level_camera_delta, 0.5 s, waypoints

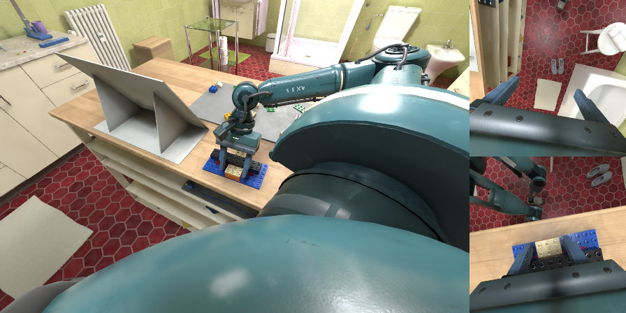R -4 420 313, -15 93 -35, -92 0 39, 61. L -592 145 134, 0 100 0, -46 0 -89, 110. Base. Head -48 49. Camera 463, 0 76 65, 100 0 0

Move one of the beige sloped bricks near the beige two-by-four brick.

R506454522500518499487 L500500500 B500500500
